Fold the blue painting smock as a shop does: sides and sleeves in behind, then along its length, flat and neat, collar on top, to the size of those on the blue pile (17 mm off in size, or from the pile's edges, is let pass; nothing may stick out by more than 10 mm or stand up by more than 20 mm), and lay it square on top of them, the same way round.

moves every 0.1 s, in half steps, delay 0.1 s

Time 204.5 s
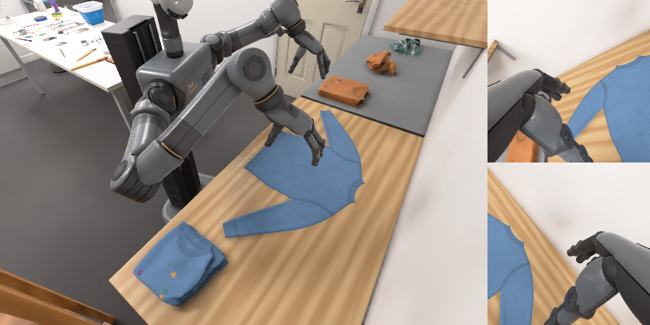C547 R528600357501600500595499469096t517487622i529606624m506607625r482607621e435606337 L555602458500600499405500531096t517513622i529394623m506393625r482393621e525591551

hold
R493500498500504500500
R484502494502512501500
R475504492502518501500
R471504491502520501500e469486499
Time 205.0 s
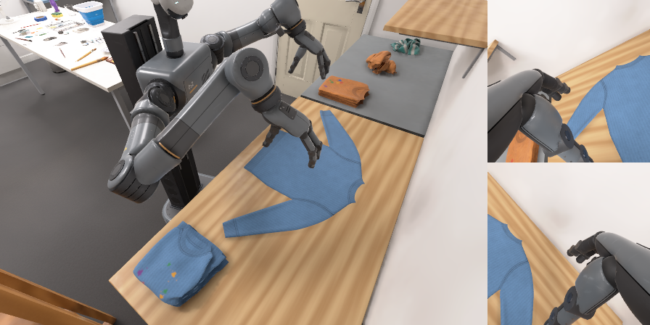C547 R525600356501600501592500461096t517487622i529606623m506607625r482607621e433606337 L556602458500600499405500531096t517513622i529394623m506393625r482393621e525591551

R466504488505522503500e452472499
R464504488505526503500e455474501
R462504487505528503500e460476504
R459506483505528503500e454472507
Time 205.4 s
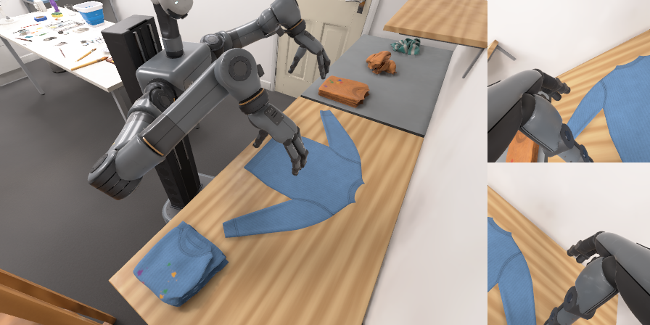C547 R517601353499600505583503444096t517487622i529606623m506607625r482607621e423600337 L555602458500600499405500531096t517513622i529394623m506393625r482393621e525591551

R457506484505530503500e456482506
R455506484505532503500e466492506
R455508484505532505500e470498505
R453508483505532505500e474506504
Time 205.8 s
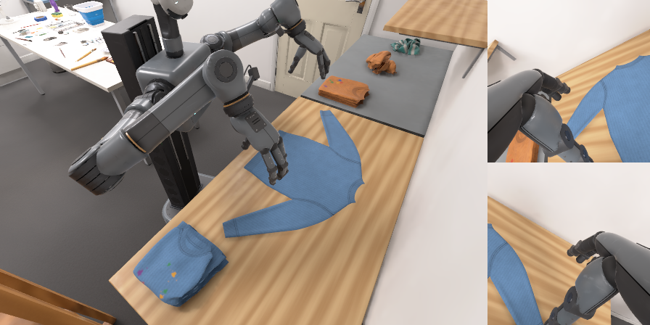C547 R507603350499600509567508426096t517487622i529606623m506607625r482607621e415598338 L555602458500600499405500531096t517513622i529394623m506393625r482393621e525592551

R452506481505534505500e476508504
R450506481505536505500e478510503
R450508481505536505500e476512504
R450508481505534505500e477508506
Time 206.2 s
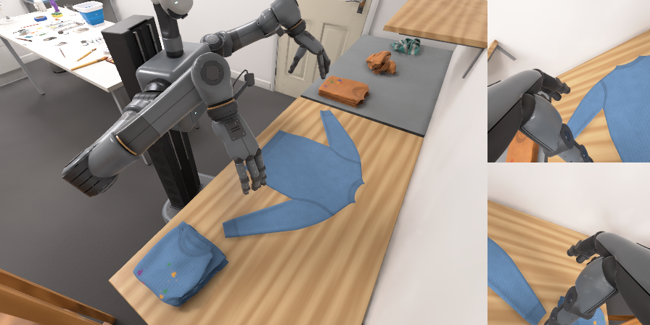C547 R498604346499599514548512413096t517487622i529606623m506607625r482607621e411601339 L556602458500600499405500531096t517513622i529394623m506393625r482393621e525591551

R451508483505534505500e467500508
R451506483505534503500e458482514
R451506483505534503500e449472518
R453506483505532505500e453468519
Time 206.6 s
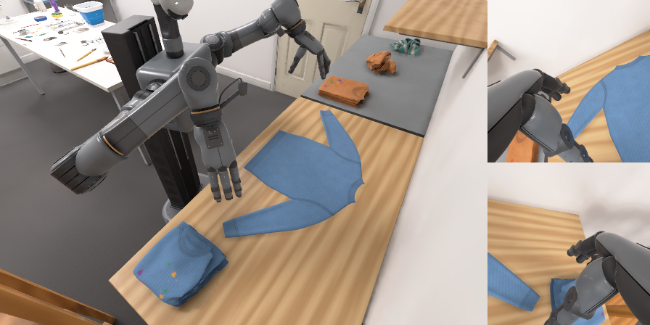C547 R486606342502598518520518404096t517487622i529606623m506607625r482607621e400599342 L556602458500600499405500531096t517513622i529394623m506393625r482393621e525592550

R455506484505532505500e458468520
R457506484505530505500e460474520
R459506485505528503500e464474521
R462504487505528503500e468474520
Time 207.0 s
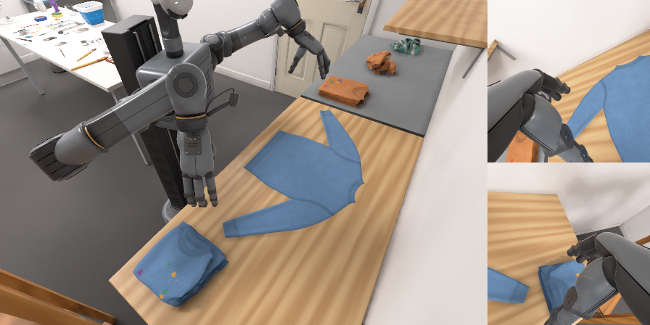C547 R476608338504597522497522403096t517487622i529606623m506607625r482607621e391593346 L556602458500600499405500531096t517513622i529394623m506393625r482393621e525591551

R462504487503526503500e472478519
R466504488503524503500e475484516
R471506491503520503500e479484515
R475506490504518501500e481486515
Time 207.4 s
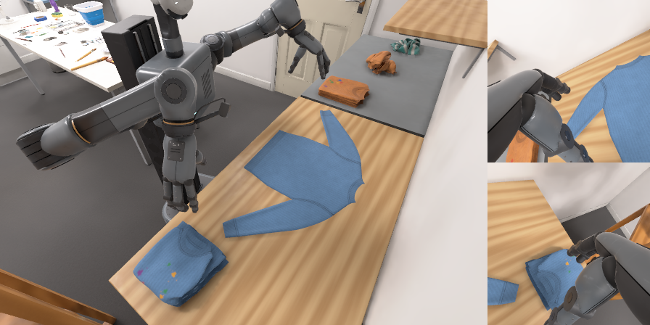C547 R469609336507597524479525406096t517487622i529606623m506607625r482607621e385589350 L556602458500600499405500531096t517513622i529394623m506393625r482393621e525592551

R482504492502512501500
hold
hold
hold
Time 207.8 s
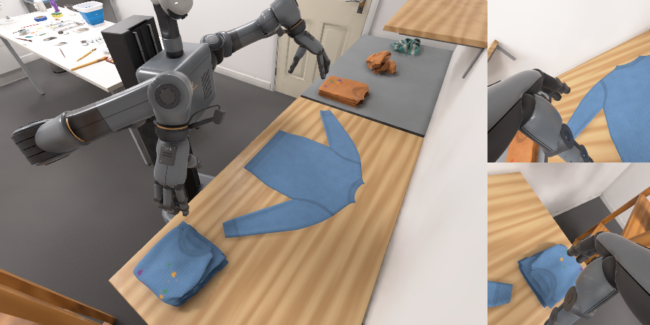C547 R467610335507597525473526407096t517487622i529606623m506607625r482607621e384588351 L555602458500600499405500531096t517513622i529394623m506393625r482393621e525592550

hold
R502502501500494500500t500503501i500497501m500497500r500497500 L493504496500504500500t500497501i500503501m500503500r500503500
R505506503498488500500t500508502i499492501m500491500r501491500 L487508489500510500500t500492502i499508501m500509500r501509500
R507508502498486499500t500511501i499489501m500488500r501488500e500512498 L487510487500512500500t500489501i499511501m500512500r501512500
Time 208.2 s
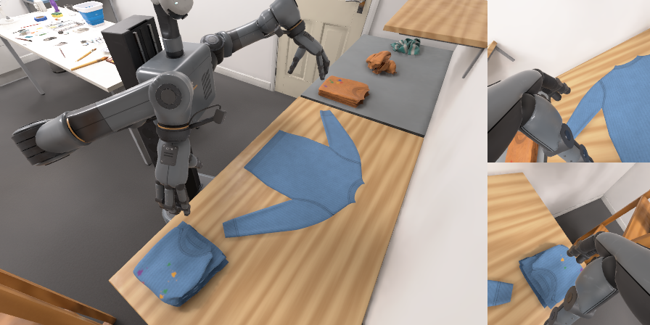C547 R467610335506597525478525406096t517490623i529602625m506603625r482603621e383589351 L554603457500600499406501534096t517510623i529398625m506397625r482397621e525592550

R508510500498484499500t500511501i499488500m500488500r501489500e501518496 L486510485500514500500t500489501i499512500m500512500r501512500
R509510502496484499500t500511500i499489500m500488500r501488500e501518496 L486512485500514500500t500489500i499511500m500512500r501512500
R509512502496482499500t500511500i499489500m500488500r501488500e501520496 L484514483500514500500t500489500i499512500m500512500r501512500
R511512502498480500500t500511500i499488500m500488500r501488500e502524493 L482514484500516500500t500489500i499512500m500512500r501512500
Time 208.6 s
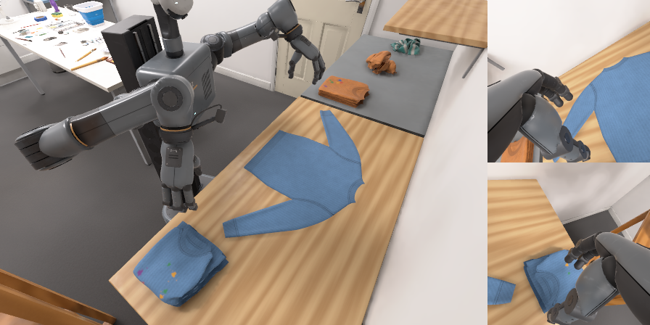C547 R469612335504597523488523403069t517503624i527588625m506589625r484589621e384592351 L551605454500600499410501543069t517497624i527412625m506411625r484411621e525593550

R511514502498480500500t500511500i499489500m500488500r501488500e501520496 L482514484500516500500t500489500i499511500m500512500r501512500
R511514502496480499500t500510500i499489500m500489500r501489500e498512500 L483516481500516500500t500490500i499512500m500512500r501512500
R511514503496480499500t500509500i500495500m500495500r500495500e492510502 L481518482500518500500t500491500i500505500m500510500r500505500
R509516504498478499500t500499500i500499500m500499500r500497500 L479518480498518500500t500491500i499506500m500505500r500505500
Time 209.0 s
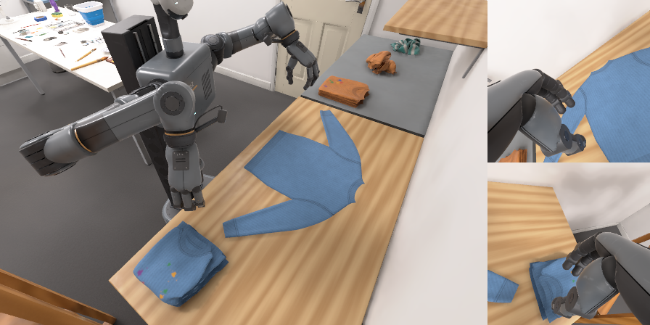C547 R471615335501598520504520402042t517516624i526574625m506575625r485575621e384596350 L548609450500600500416501554041t517484624i526426625m506426625r485426621e526595549

R509516504498476499500t500508499i499493499m500496499 L479518480498518500500t500498499i500504499r500503500
R511518503496476499500t500501500i500498500m500498500 L479520480500520502500t501486497i499512498m500505499r500503500
R511518503496476499500t500507499i500496500m500498500r500499500e496526499 L479522480500520502500t500498500i500501500m500501500
R511520503496476499500t500501500i500502500 L478522478500520500500t500490498i500504499m500503499r500501500
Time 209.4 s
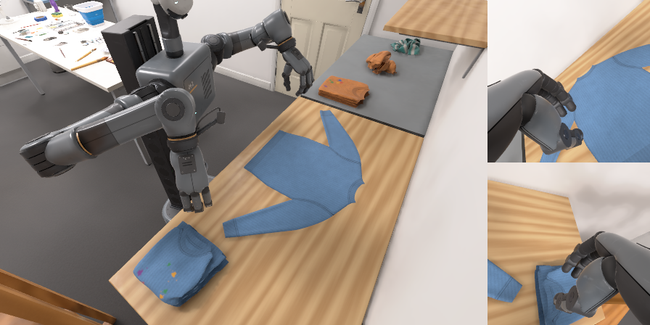C547 R473619336498598518521518404034t517521624i526570625m506572624r485573621e382598351 L543613446500600499425500566024t518474622i525435624m506431624r485430621e527598548

R511520503496476499500 L478524478500520500500t499504501i500495501m500499500
R511520503496474499500t500499500 L477524481500520500500
R512520505495474497500 L477524481500522500500
R510522506495474497500e482502512 L476524479500522500500
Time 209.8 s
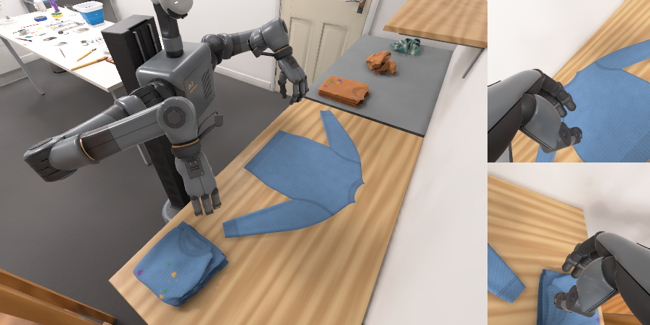C547 R476624337495599513540514409034t517522623i526572624m506572624r485573621e381602351 L538618441500600500436500577027t517475623i526431625m506431624r485430621e528601547

R509524504496474499500 L476526479500522500500
R507520504498476499500 L479524482500520500500
R507518502498478499500e483472516 L482522484498518500500
R509520502498478499500e477444522 L481522482498518500500
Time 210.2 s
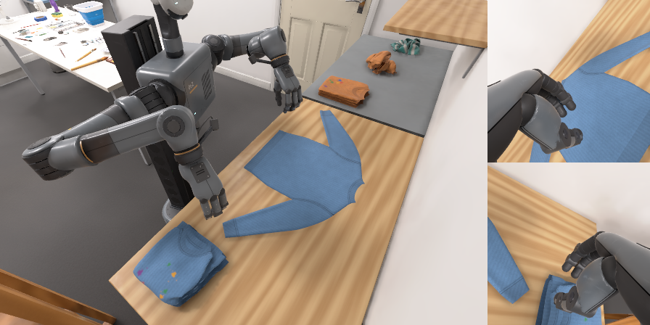C547 R478628338494599510557511418034t517522623i526572624m506572624r485572621e378603353 L533624437500600500449500586029t517476623i526430625m506431624r485430621e529605545

R509522504500474498500e483468516 L477526483500520500500
R509522504500472498500 L477528481500522500500
R509526502500472498500 L478528478500522500500
R509528504499472496500 L476530479500522500500
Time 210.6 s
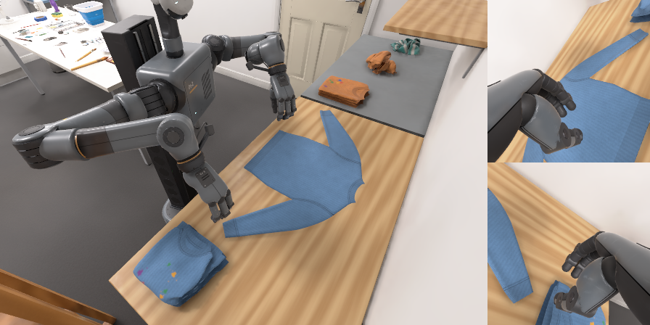C547 R480633338493600507572510431034t517522623i526572624m506572624r485572621e374596356 L528630432500600500464500593029t517476623i526430625m506431624r485430621e530608542

R508528506499472496500 L477530481500522500500
R506526509499474496500 L477528481500522500500
R506526509499474496500 L477530483500522500500
R506528507500472498500e494524501 L477530481500522502500
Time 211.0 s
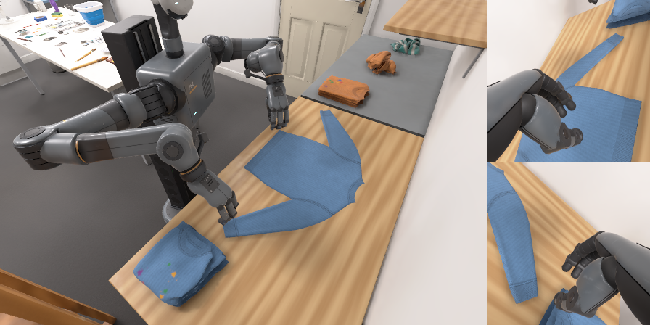C547 R482640340495600504587507450034t517522623i526572624m506572624r485572621e372599358 L523637427500600500482500598029t517476623i526430625m506431624r485430621e531613538

R507530504500474498500e501532498 L477530483500522500500
R509528504499474496500e501534498 L477530483498522500500
R507528504501474496500e502536500 L480530484500520500500
R506528507501474498500e502538500 L480530484500520500500
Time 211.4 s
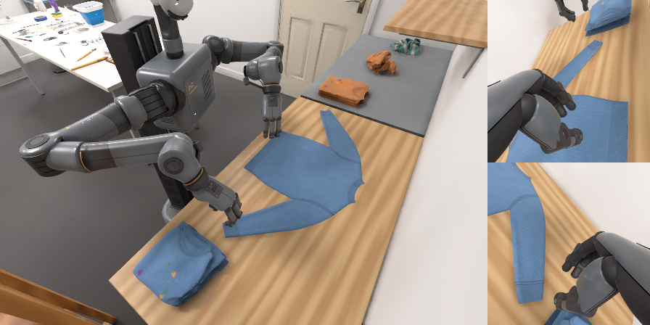C547 R484647341496600503595505469034t517522623i526572624m506572624r485572621e372606357 L518644424500600500499500600029t517476623i526430625m506431624r485430621e531617535

R506528507500474498500e504538499 L480532484500520500500
R505528505500476498500e508534498 L480532484500520500500
R505528505500478498500e504540501 L482530486500520500500
R505526505500476498500e504536501 L482530486498518500500
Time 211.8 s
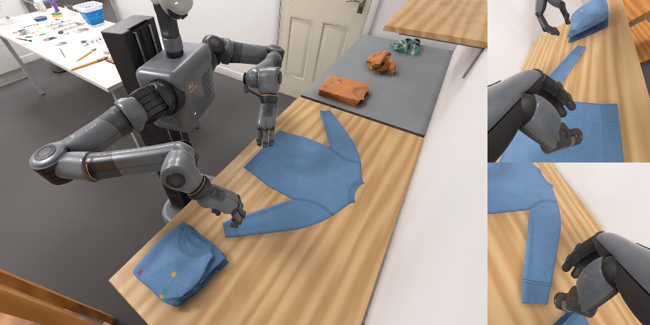C547 R485653342497600502599503488034t517522623i526572624m506572624r485572621e374615357 L514651420501600500514500599029t517476623i526430625m506431624r485430621e532620531

R506526507500476498500e504518499 L483530488498518500500
R506526507500478498500e503504497 L483530488500518502500
R505524505500480498500 L483528490500516502500
R503524505500480498500 L483528490500516500500
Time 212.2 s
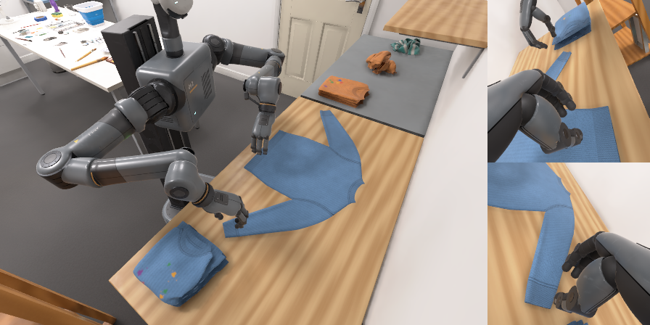C547 R486658343498600501600502503034t517522623i526572624m506572624r485572621e375617357 L510657417500600500526500597029t517476623i526430625m506431624r485430621e532623528

R503522503500482498500 L485526489500516500500
R503522503500482498500 L485524489500514500500
R503522505500482498500 L487524491500512500500
R503520503500484498500 L488522493500512500500
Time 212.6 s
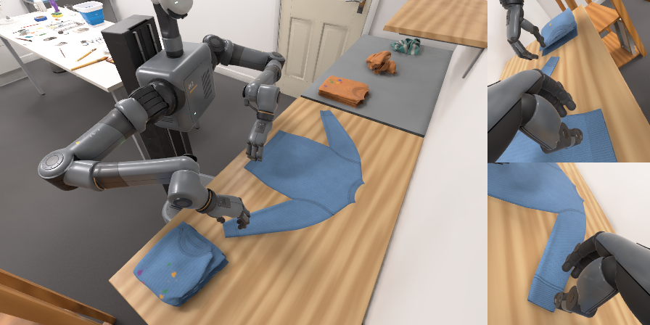C547 R487664344499600500598501518034t517522623i526572624m506572624r485572621e376618356 L507663415500600500537500593029t517476623i526430625m506431624r485430621e531625525

R503518503500486498500 L488522495500512500500
R501512504500490498500 L490516494500510500500
R500506502 L495506497
R500502500
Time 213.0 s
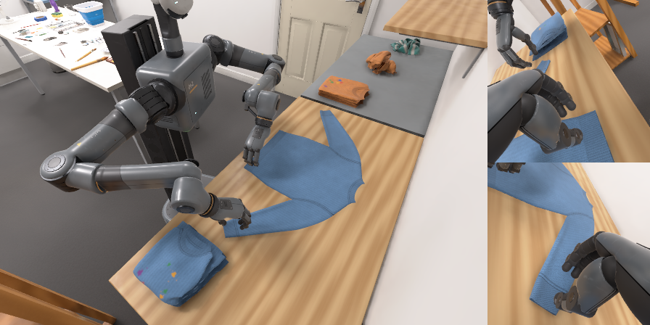C547 R487667345500600500596500527034t517522623i526572624m506572624r485572621e377618355 L505667414500600501544500590029t517476623i526430625m506431624r485430621e531627522

hold
hold
R500508500 L500508500
R500516502 L500516500500502500500
R502520501 L500522502
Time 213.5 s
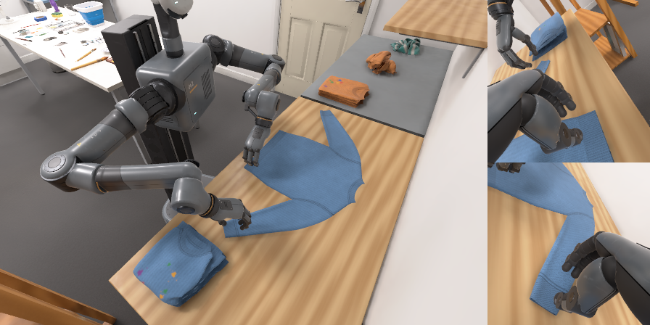C547 R487668345500600500596500526034t517522623i526572624m506572624r485572621e377619355 L505668414500600500544500590029t517476623i526430625m506431624r485430621e531628522

R502524501 L499524502500502500500
R502526501e505492495 L499526502
R502524501500498500500e505494495 L498524500498504500500
R500522502 L498522500
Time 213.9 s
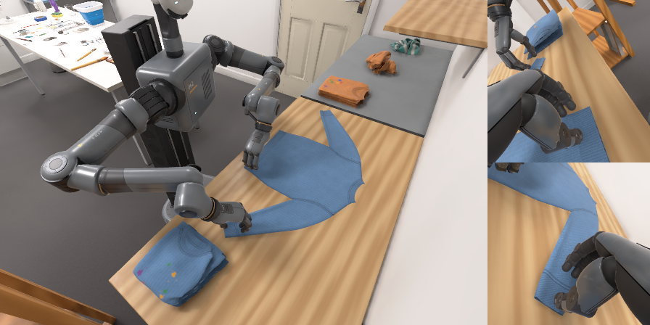C547 R488674345500600500596500527034t517522623i526572624m506572624r485572621e378618354 L505674414500600500546500589029t517476623i526430625m506431624r485430621e530631523

R502516500 L499518502500502500500
R500510500 L500510502
hold
L500500500
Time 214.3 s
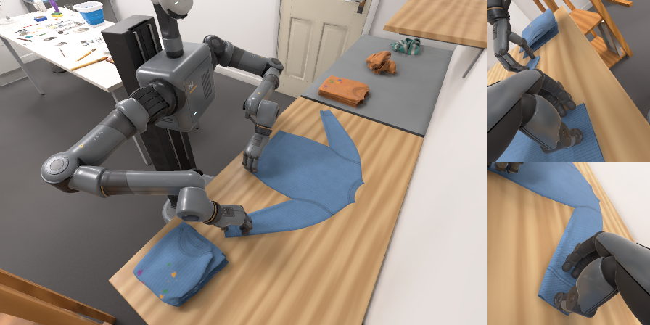C547 R488677345500600500596500527034t517522623i526572624m506572624r485572621e378618354 L505677414500600500547500588029t517476623i526430625m506431624r485430621e530632523

hold
hold
R500502500 L500502500
R502504500 L500504500
hold
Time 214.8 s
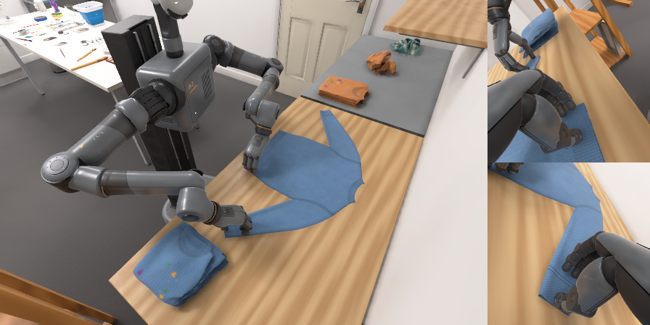C547 R488677345500600500596500527034t517522623i526572624m506572624r485572621e379618354 L505677414500600500547500588029t517476623i526430625m506431624r485430621e529632523

hold
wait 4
R498504500 L500502500
L500504500
R500504500 L500504500
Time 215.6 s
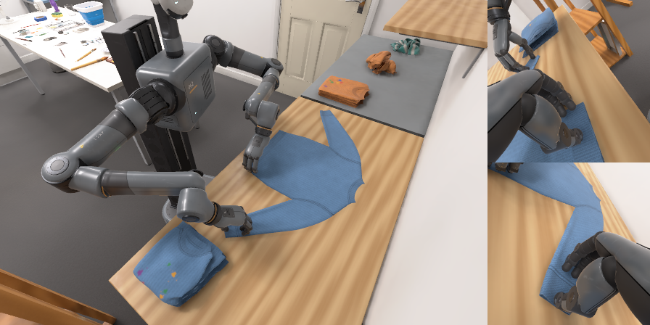C547 R488678345500600500596500527034t517522623i526572624m506572624r485572621e379618354 L505678414500600500547500588029t517476623i526430625m506431624r485430621e529632523

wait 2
Rm500501500
hold
Rt500499501
Rt500502501i500498501m500498501r500497500 Lt500497500i500503500m500502500r500503500
R502504501t500504500i500496500m500496500r500495500 L500504502t500495500i500505500m500504500r500505500
R504506501t500506500i500495500m500495500r500495500 L503504503i500505500r500505500
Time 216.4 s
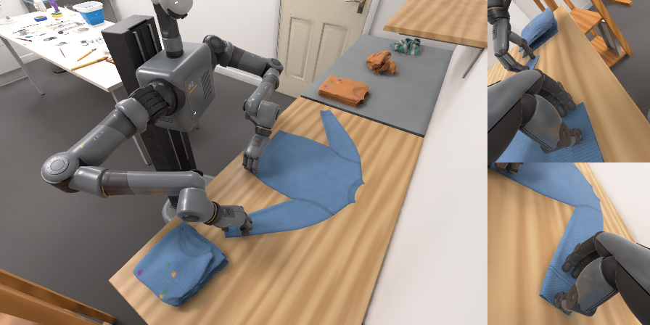C547 R488677345500600500596500527033t517522624i526571625m506571625r485571621e379618354 L505678414500600500547500588027t517475623i525432625m506432624r486432621e529632523

R504506501t500506500i499494500m500495500r500495500 L503504505t500495500i499505500m500504500r500505500
R504506501t500505500m500495500r500495500 Lt500496500i499505500m500504500r500505500
R504506501t500505500i499494500m500495500r500494500 L503504503t500496500i499505500m500504500r500505500
R504506501t500506500i499494500m500495500r500494500 L503504505t501496500i499506500m500504500r500505500
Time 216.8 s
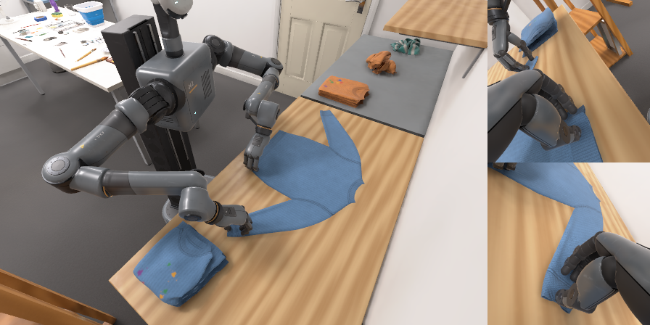C547 R490677345500600500596500527022t516527624i525565625m506565625r486564621e380618353 L505678415500600500547500588017t516471624i525438625m506437624r486438621e529632524

R504506501t500506500i499494500m500495500r501494500 L503504505t501495500i499506500m500504500r500505500
R504506501t501507500i499494500m500495500r501494500 L503504503t500496500i499506499m500504500r500505500
R506506501t501507499i499493499m500495500r501494500 L503504503t500496500i499506499m500504500r500506500
R506506501t501508499i499493499m500495500r501494500 L503504503t500495500i499506500m500505500r501506500
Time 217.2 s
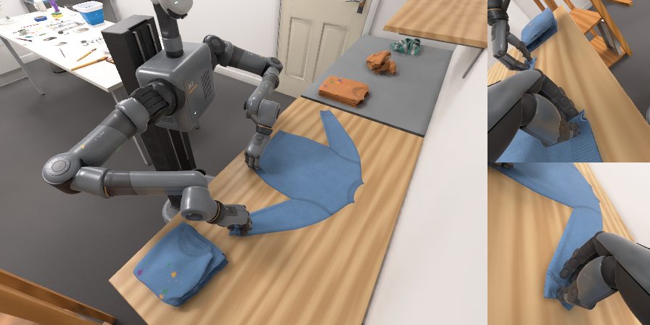C547 R491677346500600500596500527010t516532624i524558625m506559625r487557621e380618353 L506678416500600500547500588006t516466624i524445625m506442624r487444621e529632525

R504506499t500507500i499493500m500495500r501494500 Lt500495500m500505500r501506500
R504506499t500505500m500495500r501494499 Lt500495500i500506499m500505500r500505500
Rt500507500i499494499m500494500 Lt500494500m500505500
Rt500502499m500494500 Lt501496500m500505500
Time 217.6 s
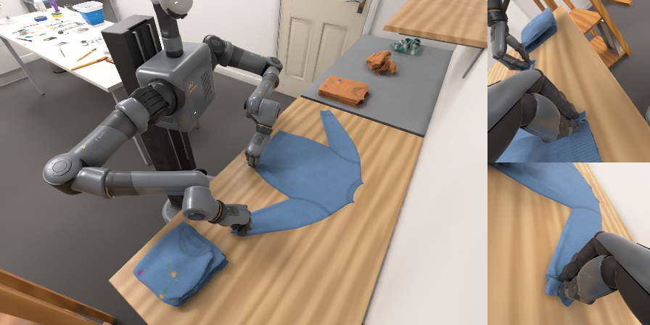C547 R492677346500600500596500527000t517536625i524552625m506553625r487549621e381618352 L506677416500600500547500588000t516464624i524449625m506447625r487451622e529632525

Rt500506498i500496499m500499499r500499500 Lt501496499i500503499m500501500
Rt502521493i499488496m500495497 Lt502481493i499511495m500505497
Rt504535485i498481492m500492495 Lt505467485i498519491m500509495
Rt507543478i498475488m500488494 Lt507458478i498525487m500512493
R500506500
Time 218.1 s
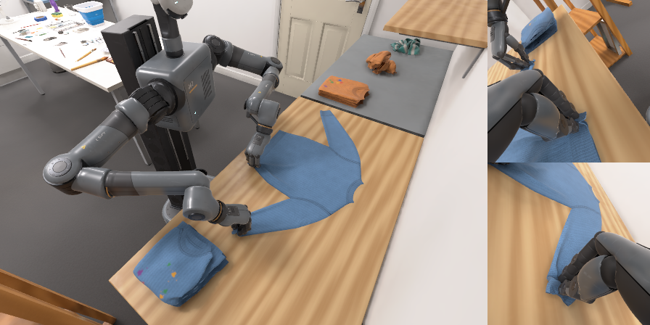C547 R492677346500600500596500527000t516539624i524550625m506551625r487548621e381618352 L506678416500600500547500588000t515462624i524449625m506449625r487452621e529632525

hold
hold
R505494503m500487493 L502504501
R512482507500496500500
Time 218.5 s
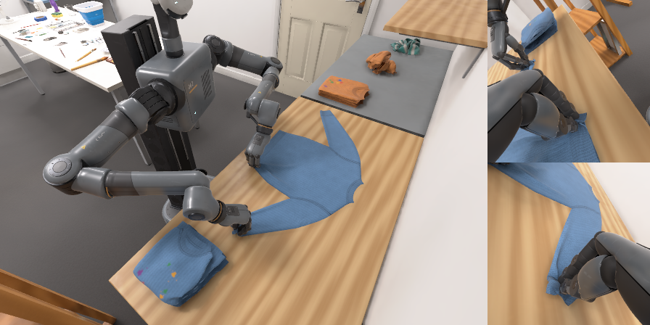C547 R492677346500600500596500527000t515540624i524548624m506552625r487548621e382618352 L506678416500600500547500588000t515461624i524449625m506449625r487452621e529632525

R517472512500494500500t507541478 L502502501
R520464514500494500500 L503500503
R520460516500494500500 L503498503
R521458518500494500500 L503498503
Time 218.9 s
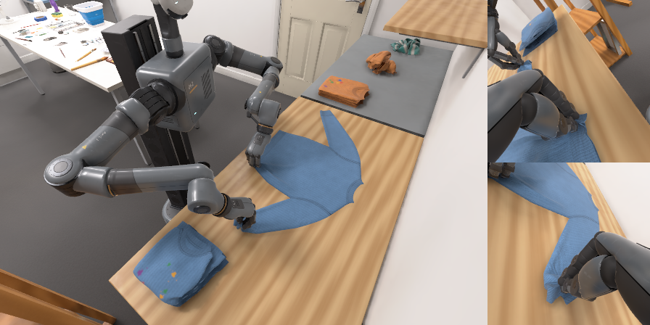C547 R496669349500600500595500532000t514542624i523546623m506553626r487548621e385616349 L506677417500600500547500588000t515461624i524449625m506449625r487452621e529631526

R523456519500492500500e523480484 L500496502
R524456523502490500500e527478483 L500496502
R525456525502490500500 L502496501
R525456525500492500500 L503496503
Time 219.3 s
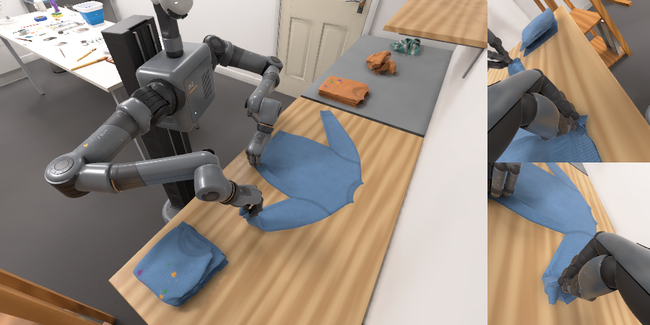C547 R501660354500600500592500538000t514542624i523546623m506553626r487548621e390612346 L507676417500600500547500588000t514460624i524449625m506449625r487452621e529631526

R525456525500492500500 L503496503
R525456525500490500500 L502496501
R525458525500492500500 L502496501
R522462523500492500500 L502496501
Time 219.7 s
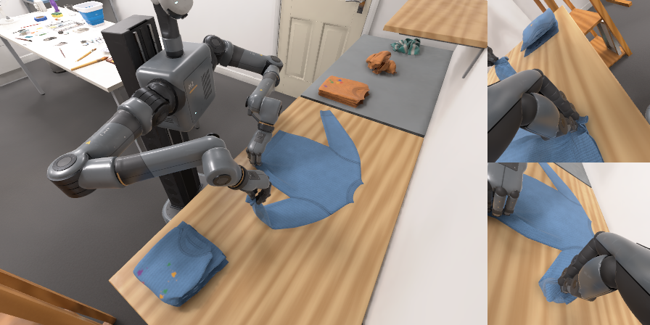C547 R506651359500600500590500543000t514542624i523546623m506553626r487548621e395608344 L507676418500600500547500588000t514460624i524449625m506449625r487452621e529630527

R520466524502492500500 L500496502
R520468522502494500500 L500496502
R517470521500494500500e519464495 L500496502
R514476517500494500500e520466497
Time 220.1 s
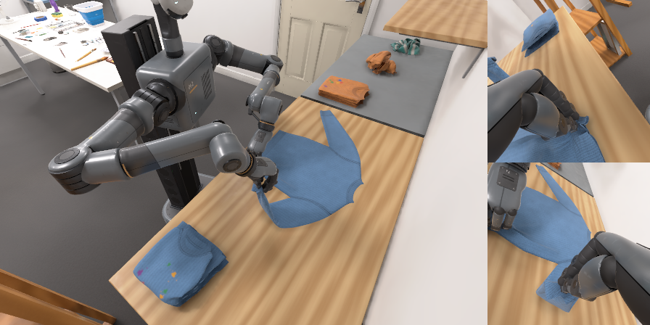C547 R510643364500600500588500548000t514542624i523546623m506553626r487548621e401602341 L507675418500600500547500588000t514460624i524449625m506449625r487452621e529630527

R509486510e512480499 L500498502
hold
hold
hold
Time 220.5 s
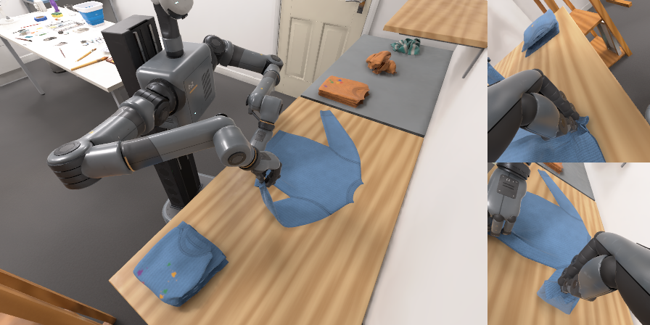C547 R512641366500600500587500550000t514542624i523546623m506553626r487548621e403597341 L508674418500600500547500588000t514460624i524449625m506449625r487452621e530630527

hold
hold
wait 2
Re500514498
Re499530496 L500500500
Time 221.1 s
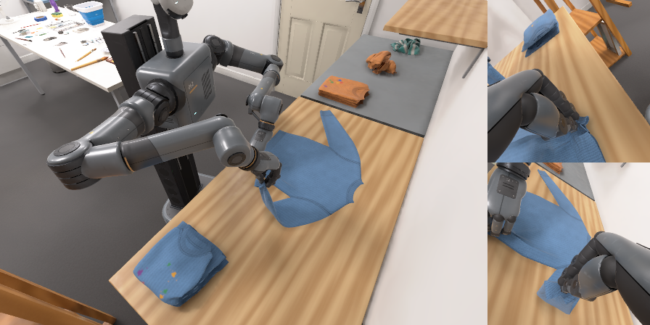C547 R512641366500600500587500550000t514542624i523546623m506553626r487548621e403597341 L508674418500600500547500588000t514460624i524449625m506449625r487452621e530630527

R500500502e501536496
R507494502500498500500e507512496
R516484506500496500500e518482496
R523478509500494500500e528458497
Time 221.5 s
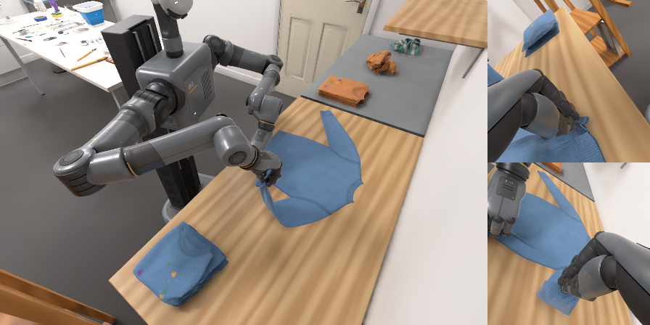C547 R513640366500600500586500551000t514542624i523546623m506553626r487548621e404602340 L507675418500600500547500588000t514460624i524449625m506449625r487452621e530630527

R527476510500494500500e529448499
R529474509500494500500e529456499
R531472509500494498500
R531472511500494498500 L500498500
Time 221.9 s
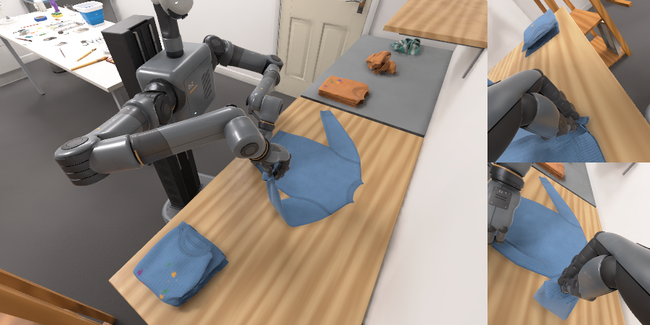C547 R519634368500600500584500554000t514542624i523546623m506553626r487548621e411592340 L508674418500600500547500588000t514460624i524449625m506449625r487452621e530630527

R534472512500494500500 L502496501
R538472513500492500500 L503494503
R541472515500492500500 L503494503
R541472517500492500500 L503492503
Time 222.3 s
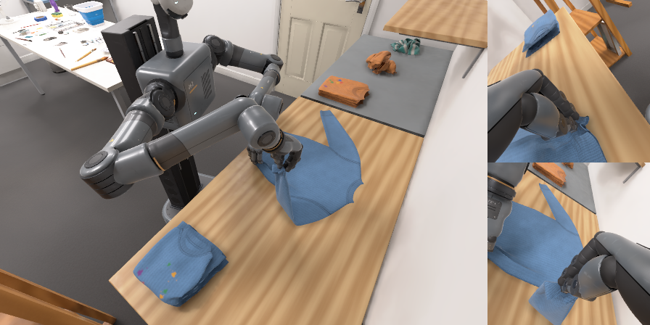C547 R526628371500600500581500559000t514542624i523546623m506553626r487548621e422600337 L508674419500600500547500588000t514460624i524449625m506449625r487452621e530629528

R542474519500492498500 L503492503
R543476518500492498500 L501492506
R545476518500490500500 L501492506
R550476519500486500500 L503492505
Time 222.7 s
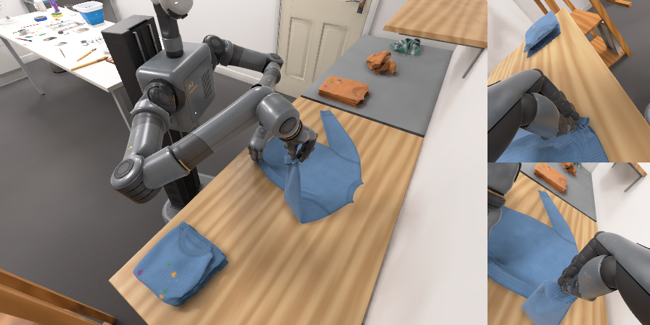C547 R536623375500600500577500564000t514542624i523546623m506553626r487548621e436606337 L508672420500600500547500588000t514460624i524449625m506449625r487452621e530628528

R554476520500486498500 L505494505
R557478521500484498500 L505496505
R555480522500484500500 L504498507
R550484527500484500500 L504498509
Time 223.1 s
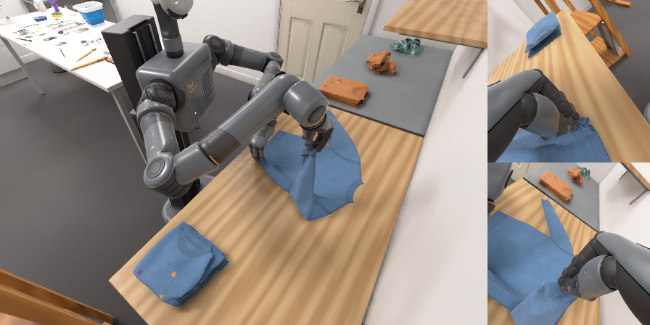C547 R549617380500600500568500573000t514542624i523546623m506554626r487548621e457608343 L510671421500600500547500588000t514460624i524449625m506449625r487452621e530627530

R543488533500484498500 L504498509
R534498537500484498500 L506500507
R527508543500484500500 L506500509
R524520548500484500500 L506500509
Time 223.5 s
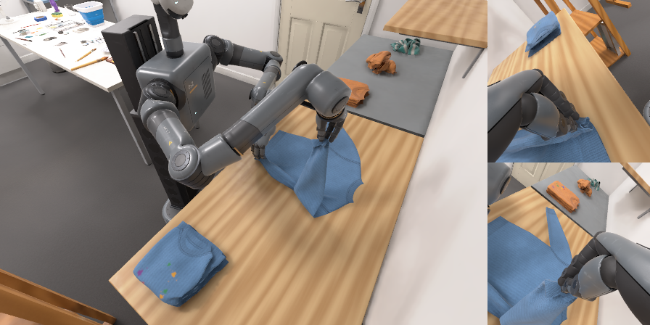C547 R557617388500600500558500581000t514542624i523546623m506554626r487548621e468607349 L511671423500600500547500588000t514460624i524449625m506449625r487452621e529627532

R523526552500482498500 L507500511
R521532553500484498500 L507500511
R519534553502484500500 L506498509
R516534550502484500500 L506498507
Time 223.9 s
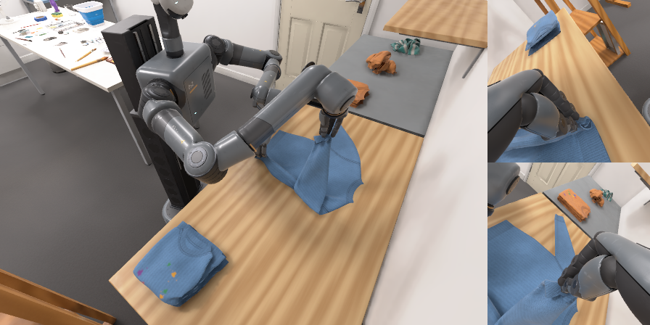C547 R562624400500600500547500588000t514542624i523546623m506554626r487548621e475611354 L512670425500600500547500588000t514460624i524449625m506449625r487452621e529626534

R516532550500486500500 L506500509
R514532548500488500500e519508520 L506502509
R511532547500490500500 L504502507
R509532545500490498500 L504504507
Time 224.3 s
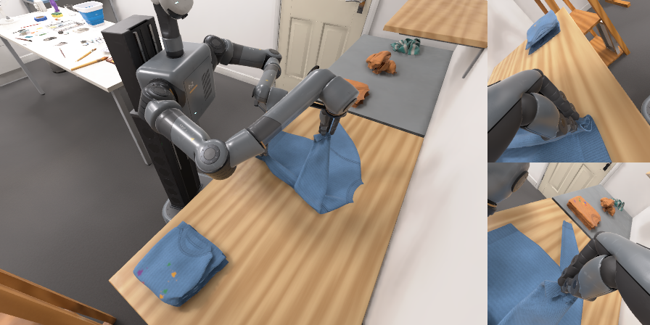C547 R565630409500600500539500592000t514542624i523546623m506554626r487548621e480612358 L514671426500600500547500588000t514460624i524449625m506449625r487452621e529626536

R508532543500490498500 L504504507
R508534543500490500500 L504504507
R506534544502490500500 L505506505
R506532542502490500500 L505506505
